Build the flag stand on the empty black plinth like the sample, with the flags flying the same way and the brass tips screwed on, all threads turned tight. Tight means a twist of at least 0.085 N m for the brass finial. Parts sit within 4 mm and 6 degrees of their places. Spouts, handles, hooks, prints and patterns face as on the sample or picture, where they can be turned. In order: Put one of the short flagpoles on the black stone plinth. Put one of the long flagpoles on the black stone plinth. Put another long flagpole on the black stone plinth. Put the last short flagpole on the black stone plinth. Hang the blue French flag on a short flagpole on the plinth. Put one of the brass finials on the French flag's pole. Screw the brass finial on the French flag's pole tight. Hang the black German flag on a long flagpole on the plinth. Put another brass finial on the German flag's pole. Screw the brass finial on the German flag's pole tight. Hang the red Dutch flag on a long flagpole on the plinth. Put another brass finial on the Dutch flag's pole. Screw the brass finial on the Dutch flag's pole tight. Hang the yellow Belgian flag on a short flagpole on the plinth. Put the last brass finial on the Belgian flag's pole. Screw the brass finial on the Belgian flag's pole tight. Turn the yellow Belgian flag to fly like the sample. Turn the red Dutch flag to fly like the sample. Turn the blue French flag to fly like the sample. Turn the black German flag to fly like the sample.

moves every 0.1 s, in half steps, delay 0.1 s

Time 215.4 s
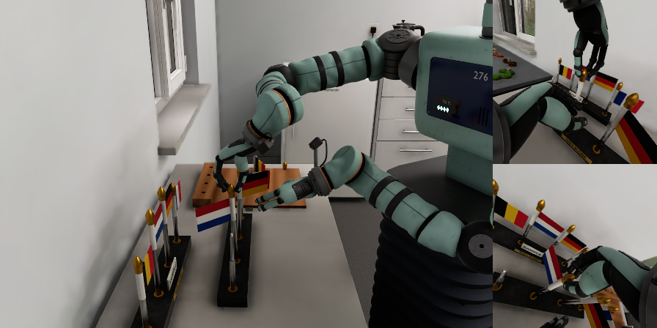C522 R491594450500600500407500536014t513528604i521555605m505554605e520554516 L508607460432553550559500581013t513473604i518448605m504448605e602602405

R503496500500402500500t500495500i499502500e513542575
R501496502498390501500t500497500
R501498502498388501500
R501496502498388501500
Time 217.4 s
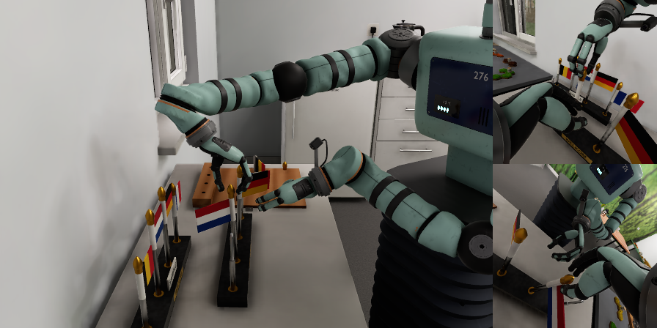C522 R491594450500600499598500482025t513520605i520558605m505558605e524549496 L508607460432553550559500581013t513473604i518448605m504448605e602602405

R504498502503500500500t500506500i500493501m500496501
Rt500506499m500496500
Rt500506500i500493500m500494500
R506496500500502500500t500503500i500497500m500497500
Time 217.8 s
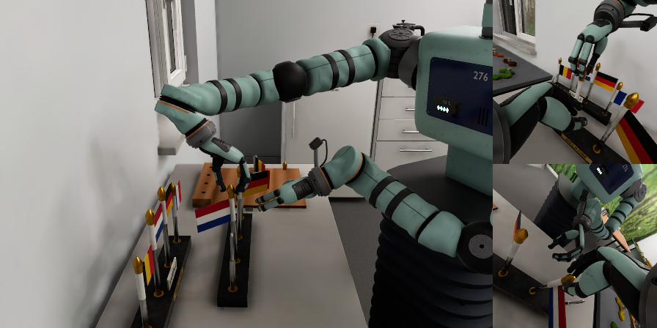C522 R490594450500600500598500482017t513525605i520553606m505555606e524549495 L508607460432553550559500581013t513473604i518448605m504448605e602602405

Rt500505499i500496499m500498499
R504498502500504500500t501510497i499494498m500497498
R504500502501508502500t501511496i499494497m500496497
R504500502501516502500m500496498
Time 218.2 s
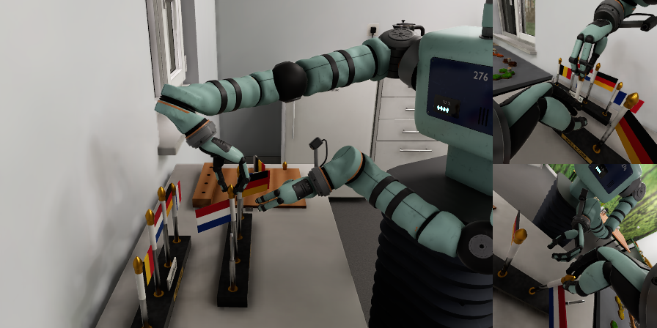C522 R490595450500600500598500480011t513528604i520550606m505552605e524549495 L508607460432553550559500581013t513473604i518448605m504448605e602602405

R507500502500534500500t501510496
R508500504500556500500t502511496i499494498m500495498
R508500506500582500500t502513496i499493498
R505500506498602501500t503514495i498492498m500494498
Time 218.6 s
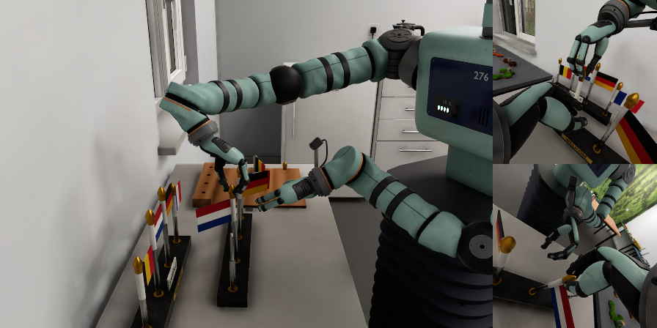C522 R491595450499600501590501456009t512529604i520550605m505552604e522553506 L508607460432553550559500581013t513473604i518448605m504448605e602602405

R504502505498608501500
R504502502497610500500i498492497
R503502500497610500500
R502502499498610501500
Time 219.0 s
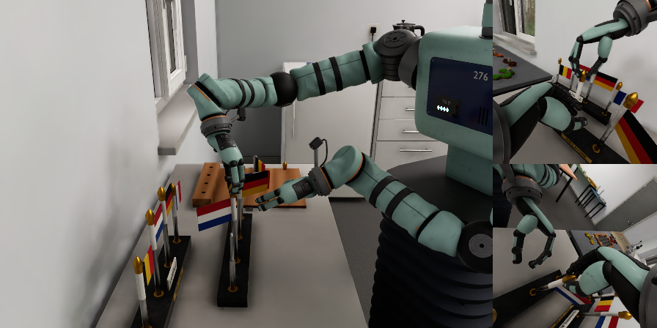C522 R491595451499600502531502405009t512529604i520550605m505552604e523561530 L508607460432553550559500581013t513473604i518448605m504448605e602602405

R503502497498610501500e509498542
R504502499498610501500
R504502499498610501500
R503502497498610501500
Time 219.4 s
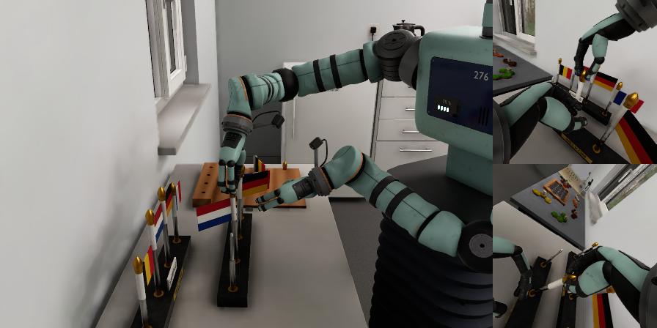C522 R492595451500600502450501413009t512529603i520550605m505552604e524560540 L508607460432553550559500581013t513473604i518448605m504448605e602602404

R502502499498612501500
R502502499501612502500
R502502499501610502500
R503502497501606502500t503510497i499494498m500495498
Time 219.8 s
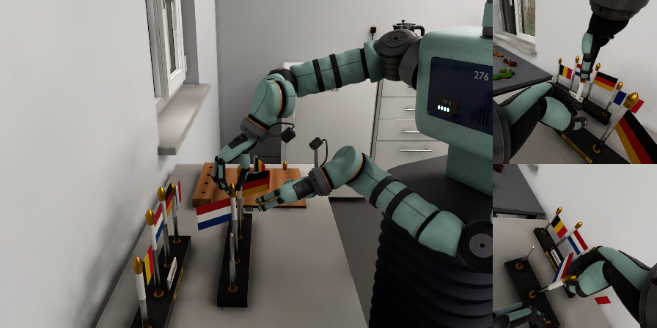C522 R492595451501600500402501479009t512529603i520550605m505552604e522558530 L508607460432553550559500581013t513473604i518448605m504448605e602602405

R503500497503582503500t501504499i500498499m500498499
R502500499503552503500t500499500i500501500m500501500
R500496500501524502500t500499500i500501500m500501500
R500494500500502500500t500498500i499502500m500502500
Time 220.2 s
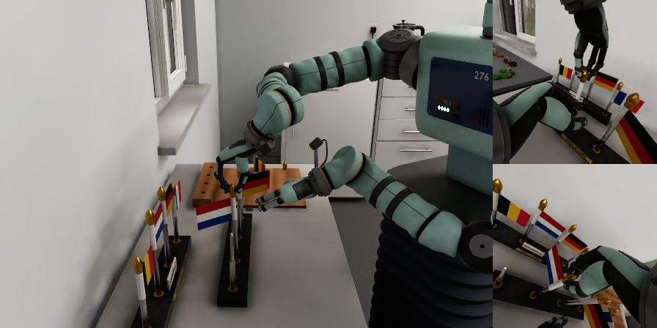C522 R492595450500600500408500539011t512528604i520551605m506552604e520554516 L508607460432553550559500581013t513473604i518448605m504448605e602602405

R500494497500482500500t500498500i500502500m500502500
R502494496500462500500t500495500i500506500m500505500
R503496497502430499500t501495500i500506500
R503496500502402499500t501495501m500503501
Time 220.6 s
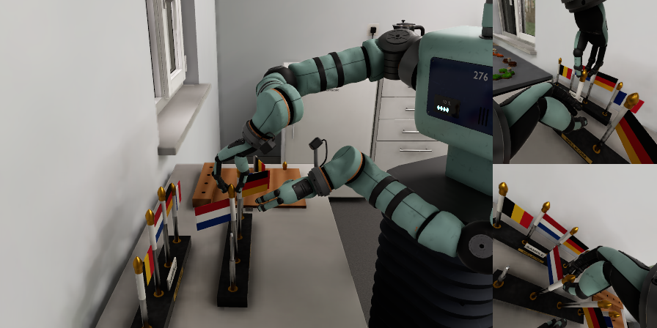C522 R491595450500600500404500528017t512525604i520554605m506555604e521555518 L508607460432553550559500581013t513473604i518448605m504448605e602602405

R501496502500390500500
R501496502497388500500
R501498502499388498500
R500498500500386500500
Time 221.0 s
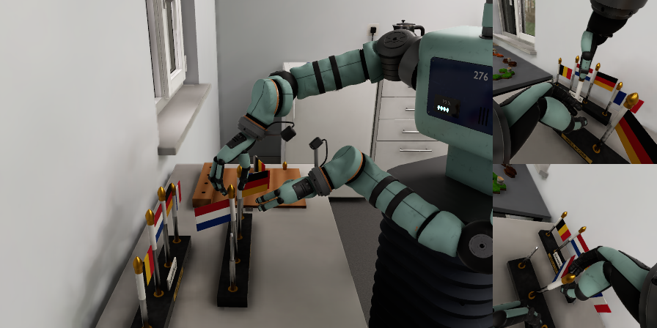C522 R491595450501600502408501461025t513520605i520558605m506558605e523560534 L508607460432553550559500581013t513473604i518448605m504448605e602602405

R500496500499388498500
R502496499499388498500
R502496499499388498500e494510458
R500496497499388498500
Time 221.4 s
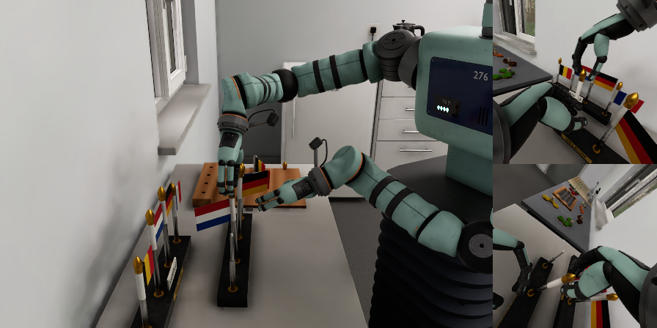C522 R491595450500600502480502402026t513520605i520558605m506558605e524560538 L508607460432553550559500581013t513473604i518448605m504448605e602602404

R502496496499388498500
R503496497499388498500
R504496499500388500500
R504494499501392502500
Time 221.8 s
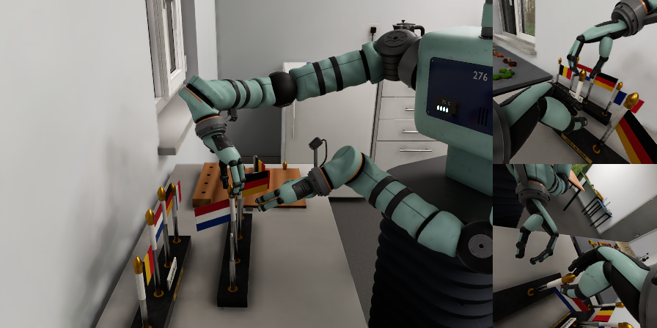C522 R490595450500600500561500421026t513520605i520558605m506558605e521558521 L508607460432553550559500581013t513473604i518448605m504448605e602602405

R504494499503410500500
R504496499504434502500
R504496499503464503500
R504494502
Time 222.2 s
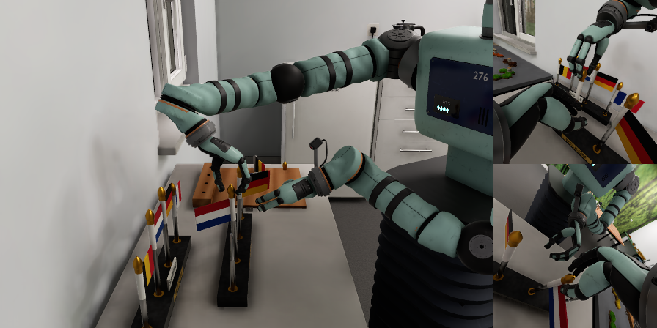C522 R490595450501600500597499477026t513520605i520558605m506558605e523549497 L508607460432553550559500581013t513473604i518448605m504448605e602602405

hold
hold
hold
hold
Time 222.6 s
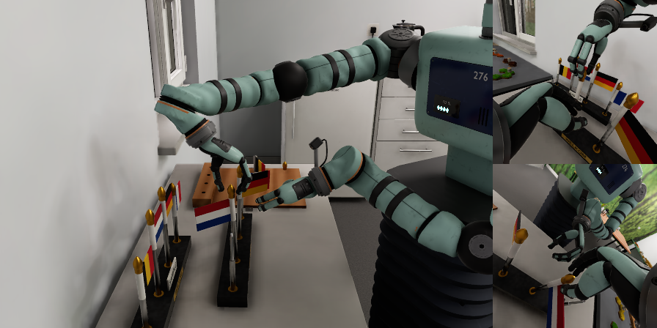C522 R490594450500600500598500482026t513520605i520558605m506558605e524548495 L508607460432553550559500581013t513473604i518448605m504448605e602602405

R506498500t500507500i500495500m500495500
R507498499i500491500
Ri500495500m500495500
Rt500505500i500495500m500495500
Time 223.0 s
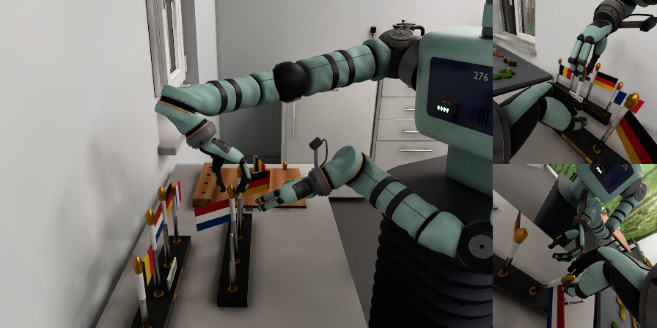C522 R491595450500600501598500482017t513525605i520554605m506555605e524549495 L508607460432553550559500581013t513473604i518448605m504448605e602602405

R504496502500502500500t500504498i500499499m500498499
R504496502500504500500t501509497i499496498m500497498
R506498500500508500500t501510496i499495498m499497498
R507500502500514500500t501511496i499494498m499496498
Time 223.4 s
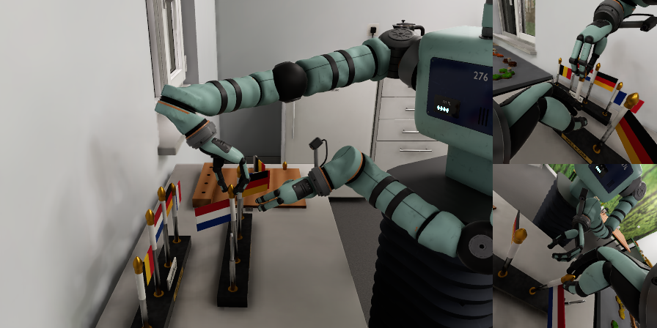C522 R490595450500600501598500480011t513528604i520552605m506552605e524549495 L508607460432553550559500581013t513473604i518448605m504448605e602602405

R508500504500534500500t501510497
R509500505500558500500i499493498
R509500508498582501500t502511496m500495498
R508500509498600501500t503513496i498492498
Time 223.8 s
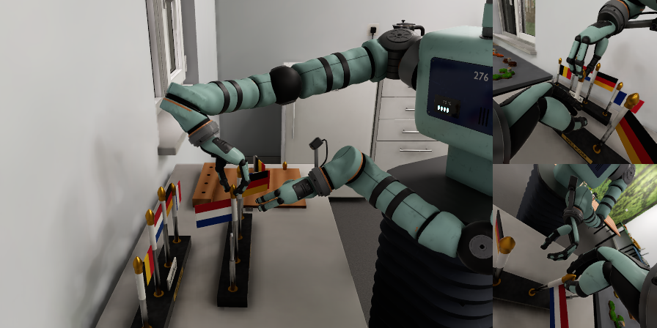C522 R491595450500600501590501456009t512529604i520551605m505551604e522554507 L508607460432553550559500581013t513473604i518448605m504448605e602602405

R505500506498610501500t503514495m500494497
R504500502498610501500i498491497m500494498
R504500499497610500500
R503502497497610500500
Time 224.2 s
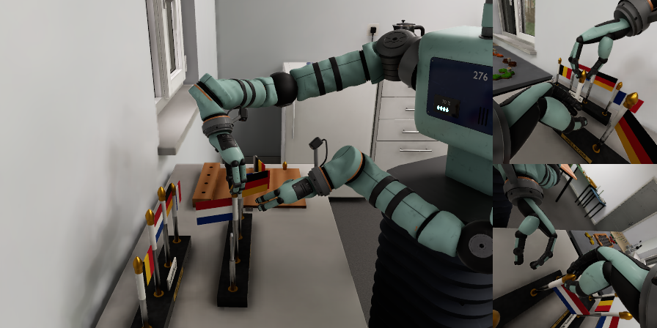C522 R492595451499600502531502405009t512529603i520551605m505551604e523561531 L508607460432553550559500581013t513473604i518448605m504448605e602602405

R502502499498610501500e509500539
R504502499498610501500
R503502497498610501500
R502500499498610501500
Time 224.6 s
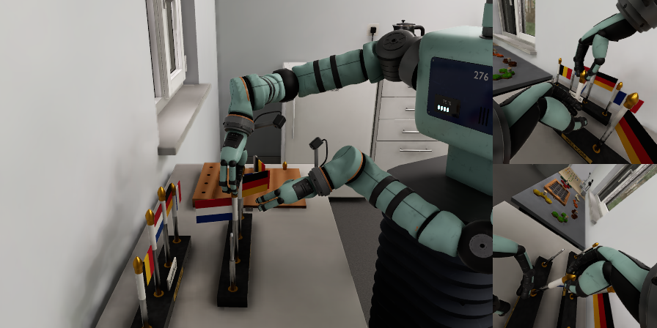C522 R492595451500600501450501413009t512529603i520551605m505551604e525560541 L508607460432553550559500581013t513473604i518448605m504448605e602602404

R502502499498612501500
R502502499501612502500
R502500499501610502500
R503500497501606502500t503511497i499493498m500496499
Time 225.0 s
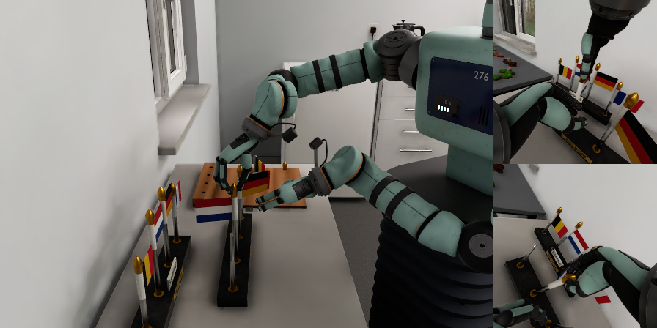C522 R492595451501600500402501479009t512529603i520551605m505551604e522559530 L508607460432553550559500581013t513473604i518448605m504448605e602602405

R503500497501582502500t501504499i500498499m500499499
R502500499503552503500t500499500i500501500m500501500e494468453
R499496498501524502500t500499500m500501500
R499494498500504500500t501498500i500502500m500502500
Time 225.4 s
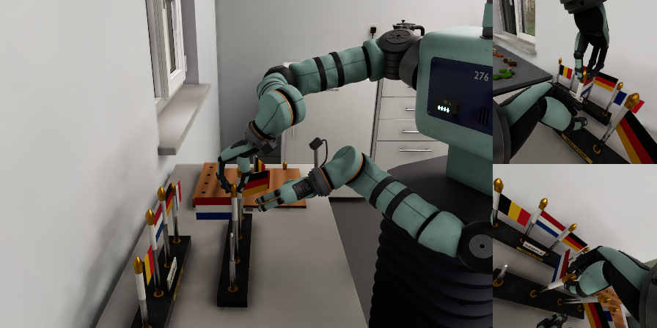C522 R492595451500600500407500536010t511529604i520551605m505551604e520554516 L508607460432553550559500581013t513473604i518448605m504448605e602602405

R496494495500482500500t501498500i500503500m500502500
R496494493501460502500t501495500i500505500m500505500
R500496497502430499500t501494500
R503496500502404499500m500504501
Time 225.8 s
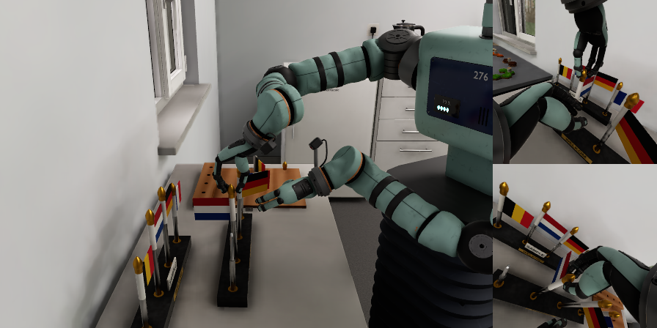C522 R491595450500600500404500527017t512525604i520555605m505554604e521555518 L508607460432553550559500581013t513473604i518448605m504448605e602602405

R501496502500390500500t501497501
R503496500497386500500i500501501
R503496500499386498500i500501500
R500496500500388500500
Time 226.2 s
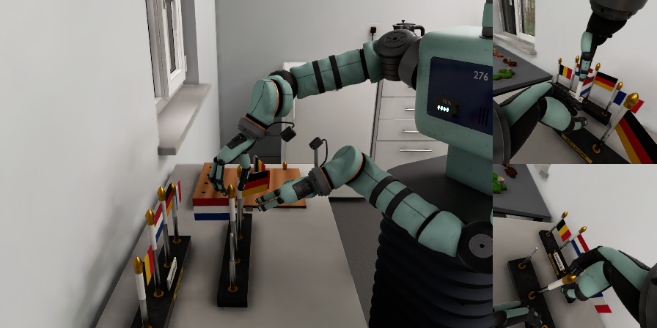C522 R491595450500600501413501450025t513520604i520558605m505558605e523560534 L508607460432553550559500581013t513473604i518448605m504448605e602602405

R500498500499388498500
R502496499499388498500
R502496499497388497500
R502496499499388498500
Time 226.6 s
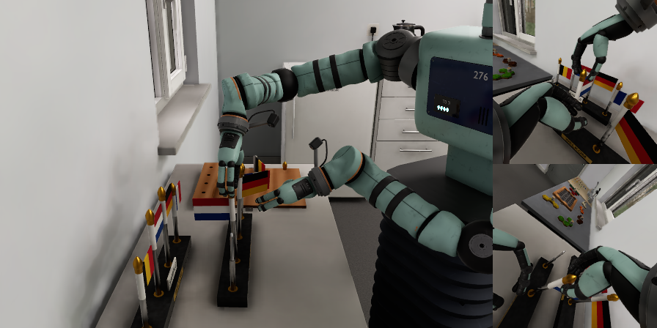C522 R491595450500600502470502405025t513520605i520558605m505558605e524560538 L508607460432553550559500581013t513473604i518448605m504448605e602602404

R500496497499388498500
R503496497500388500500
R505496496500388500500
R503494497500392500500
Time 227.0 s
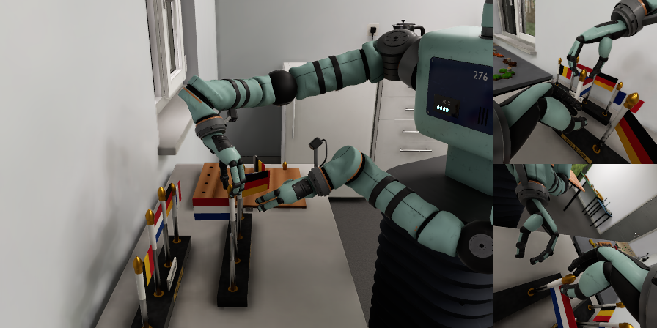C522 R490595450500600500561500421026t513520605i520558605m505558605e521558521 L508607460432553550559500581013t513473604i518448605m504448605e602602405

R504494499501408502500
R504496499503434503500
R504496502503464503500
hold
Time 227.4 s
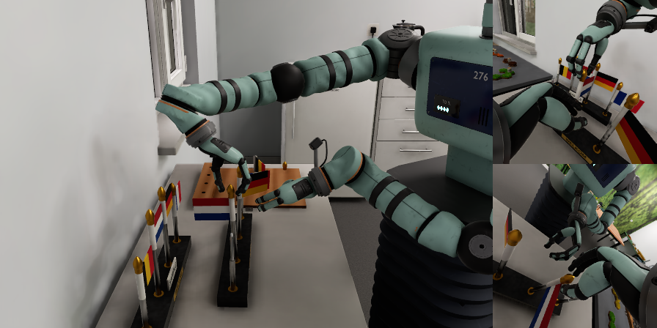C522 R490595449501600499597499477026t513520605i520558605m505558605e523549497 L508607460432553550559500581013t513473604i518448605m504448605e602602405

hold
R504496502
Rt500504500i500498500m500497500
R504496502t500506500i500496500m500495500
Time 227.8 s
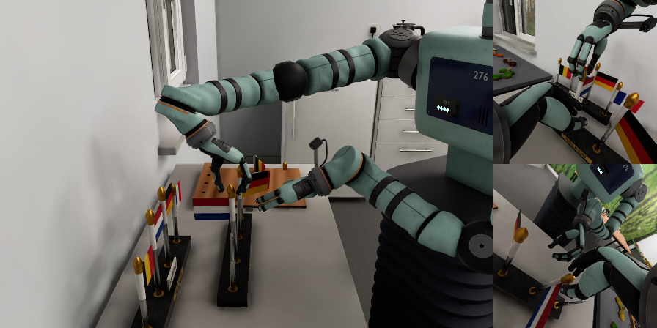C522 R490595450500600500598500482026t513520605i520558605m505558605e524548495 L508607460432553550559500581013t513473604i518448605m504448605e602602405

R505496503503500500500t500506500m500495500
R505496503503502500500t500506500i500496500m500495500
Rt500505500i500496500m500495500
R504496502500502500500t500505500i500496500m500495500
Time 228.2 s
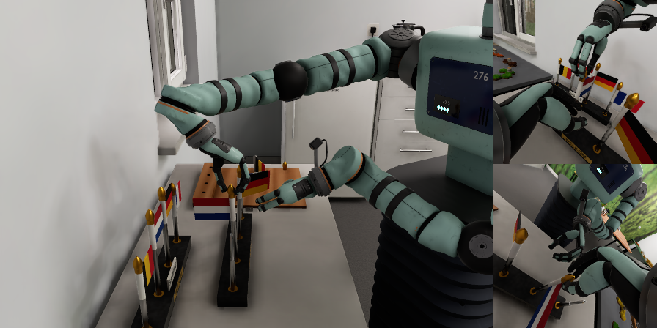C522 R490595450500600501598500482014t513527605i520554605m505553605e524548495 L508607460432553550559500581013t513473604i518448605m504448605e602602405

Rt500500499i500496500m500500499
R506496500500502500500t500506498i499499500m500497499
R506496500500504500500t501517494i499495498m500493497
R504498502500508500500t503525490i498491496m500488495
